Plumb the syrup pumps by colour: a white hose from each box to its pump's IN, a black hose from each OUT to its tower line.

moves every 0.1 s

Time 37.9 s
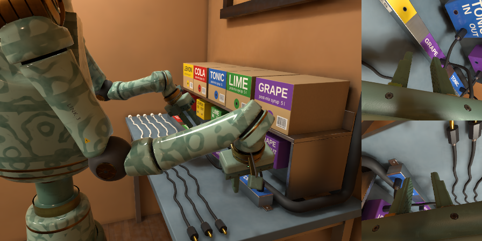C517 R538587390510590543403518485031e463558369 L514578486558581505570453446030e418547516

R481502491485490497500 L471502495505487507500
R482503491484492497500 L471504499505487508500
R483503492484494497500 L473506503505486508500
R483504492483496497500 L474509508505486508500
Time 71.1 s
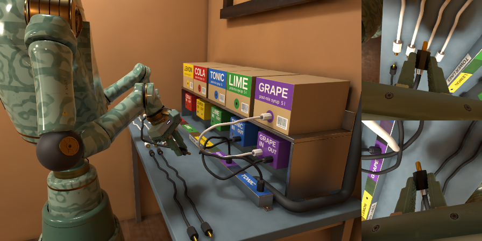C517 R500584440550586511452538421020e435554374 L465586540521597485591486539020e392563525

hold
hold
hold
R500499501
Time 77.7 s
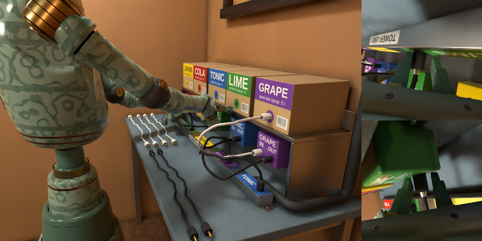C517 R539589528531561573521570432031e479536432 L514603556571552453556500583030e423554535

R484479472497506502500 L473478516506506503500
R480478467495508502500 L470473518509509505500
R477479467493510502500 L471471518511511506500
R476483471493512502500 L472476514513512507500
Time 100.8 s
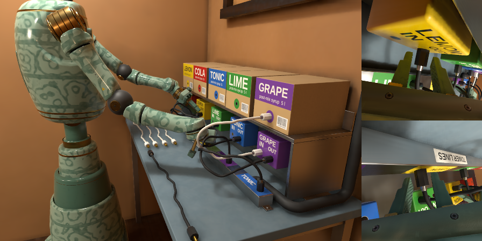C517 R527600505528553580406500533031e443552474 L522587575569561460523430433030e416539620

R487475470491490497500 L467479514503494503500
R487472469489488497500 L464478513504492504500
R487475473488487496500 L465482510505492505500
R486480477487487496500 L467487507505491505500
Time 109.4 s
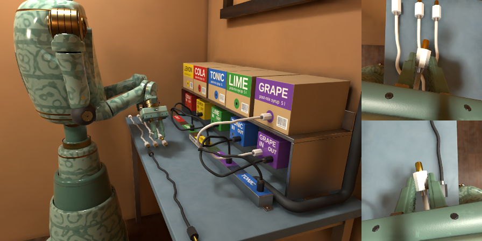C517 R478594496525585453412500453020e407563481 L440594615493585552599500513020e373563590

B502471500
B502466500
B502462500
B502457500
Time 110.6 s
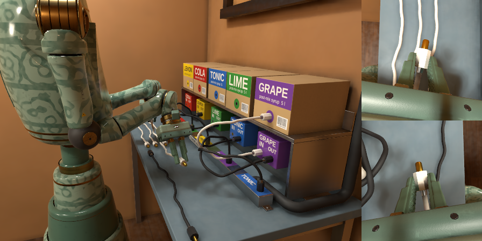C517 R501594437525585453412500453020e429563423 L463594555493585553599500513020e396563533

B503442500
B503443500
B503446499
B503449499
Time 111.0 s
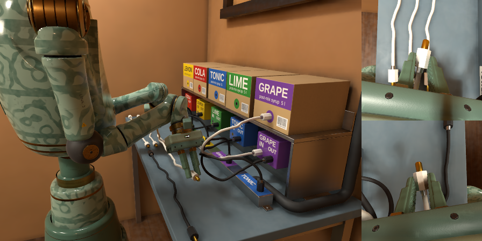C517 R510594414525585453412500453020e438563401 L472594532493585553599500513020e404563510

B503453500
R499499501 B503457500
B502462500
B502466500
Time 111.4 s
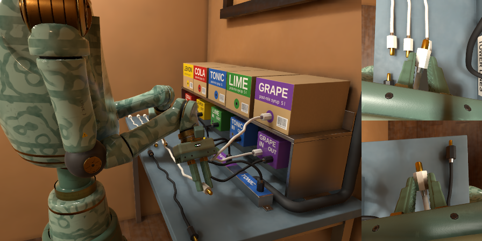C517 R516594397525585453412500453020e444563383 L478594515493585553599500513020e411563492

B502472500
B501477500
B501483500
B501489500
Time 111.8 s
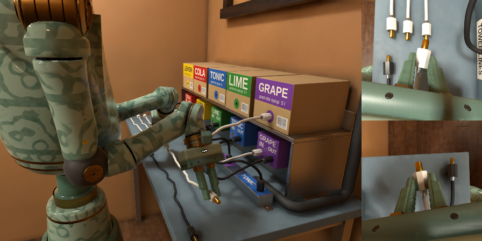C517 R519594389525585453412500453020e448563373 L482594507493585553599500513020e415563482

hold
hold
hold
hold
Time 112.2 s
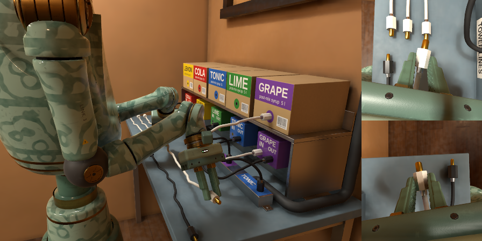C517 R519594389525585453412500453020e449563372 L482594507493585552599500513020e415563481

hold
R499496508502497499500 L501495502499502499500
R498492519503494499500 L502491505498506497500e494500505
R496487532505491498500 L503485508496510495500e490500509
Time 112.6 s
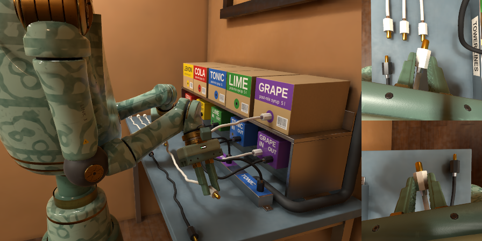C517 R519592394528586457415503448020e448563373 L483592508498586551600498507020e414563482

R495482544508487497500e501499507 L504479511495513493500e488500516
R494479550509485496500e504500506 L505474512495515492500e488500522
R493478552510484496500e508499506 L506473512495516491500
R493478552510484497500e511498507 L506474512495515491500
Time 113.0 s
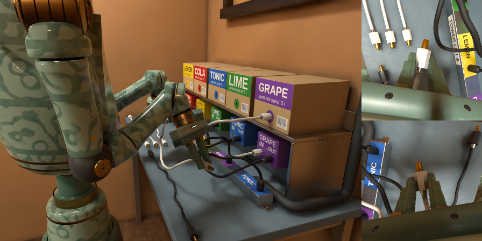C517 R516583415541588477429515431020e450563376 L485581513520588542598485486020e409563491

R493479553510484497500e515498508 L506474512494515492500
R494478554510484496500e516497511 L505474512494516492500
R493477554510484496500e517496512 L505474512495516491500
R492477553510484497500e521494512 L505473512495515491500e489488536
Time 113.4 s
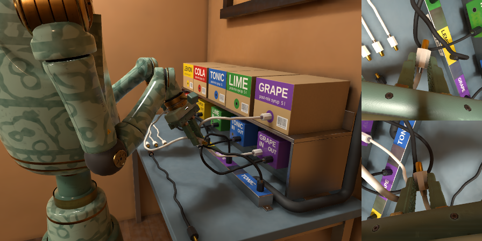C517 R513573439549587501448530420020e456561381 L487569518540587528589470465019e405560503

R492478553510484497500e522493512 L505473511494515492500
R493478553510484496500e521492514 L505473511494516492500
R494477553510484496500e522491515 L506473511494516491500
R498478550510484497500e526489512 L509475511494516491500
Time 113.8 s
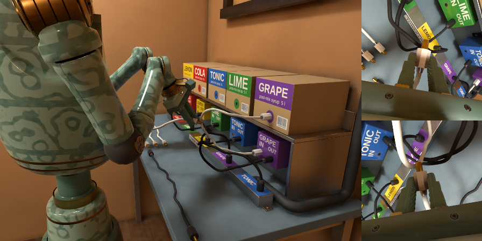C517 R510565459551583521467542415020e466558388 L489559523554584511576458450019e401555517

R505481545510485497500e532487507 L514478510495515492500
R521487537510485497500 L524484510495514492500
R536493529510485497500 L535491511495514492500
R547496523509486497500 L542496511495513492500e532499502
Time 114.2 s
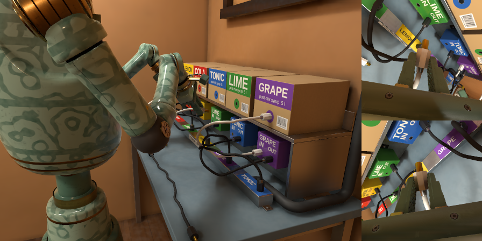C517 R520559477547576546491555417020e481551388 L502552528565576489555444438019e406552523

R551498519509487497500 L544497511496513492500e537499499
R549501518509487497500 L542499509496512493500e537497500
R544505517509488497500 L538500507496512493500e534495500
R531518516508489497500 L530502503496510494500
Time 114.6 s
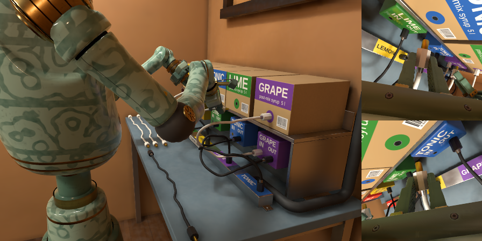C517 R539561486540568562508565424020e496543384 L519551532569567472536435433019e422550524

R517532515506491497500 L521504499497509495500
R505543515505493498500 L513505495498507496500
R499548515505493498500 L509506493498507496500
R497548513504494498500 L509508492498506497500
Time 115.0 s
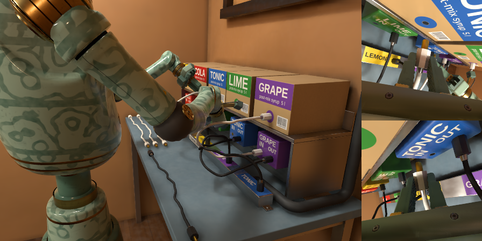C517 R541580493534562571519569431020e495543386 L525554530569562462525431432019e428550522

R497541511503496499500 L511509492498504498500
R498530507 L510509493499502499500
R499518503 L507507494
R499509501500500499500 L504503496
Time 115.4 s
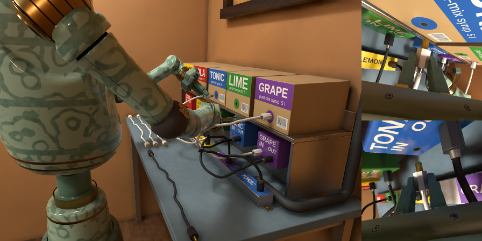C517 R540591496532560573521571433020e492543391 L529557527569560459522429433019e431550520

hold
hold
hold
R504498499500499501500 L502499505
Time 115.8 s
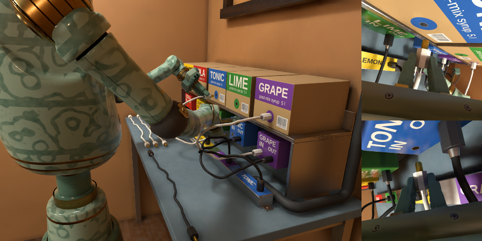C517 R540591496532560573522571433020e492543391 L530557528569560459522429433019e431550519

R509496498 L504499509
R511496498500499500500 L505498511
R509497498 L505499510
R505497499 L503498506500500500500
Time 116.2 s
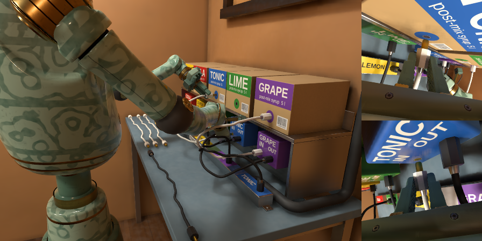C517 R544590495531560574523571433020e495541391 L532557532569560459522429433019e434548521

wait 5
R499500500
hold
hold
R499499500
hold
hold
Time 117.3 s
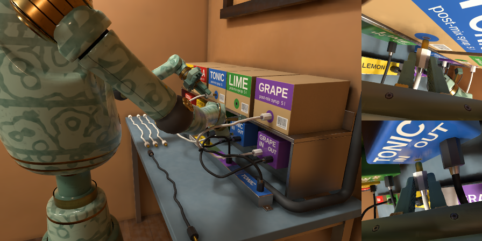C517 R544590495531560574522571433020e495540392 L532557532569560459522429433019e434548522

R501499500 L502500500
R504499500 L504500501
R506499502e506493504 L506499501e508498497
R508499503501500499500 L508499502
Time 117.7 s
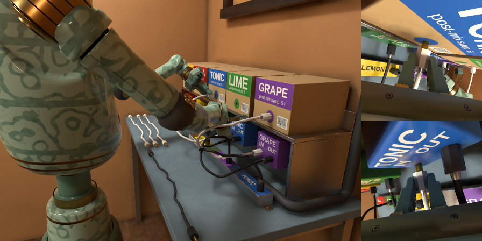C517 R546590496531560574522571433020e496539393 L534557532568560459522429433019e436547521

R509500502 L510500502
R511499503 L511499503
R514499505 L514500504500499499500
R516499505501501498500 L516500505
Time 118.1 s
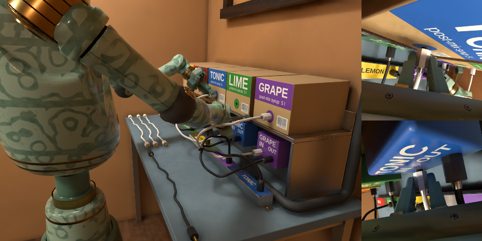C517 R548590497531560574523571433020e498536396 L536557533568561458522429433019e440545522

R516499506 L518500505501498498500
R518498506501502498500 L519500506
L517500505
R513498504 L514500504
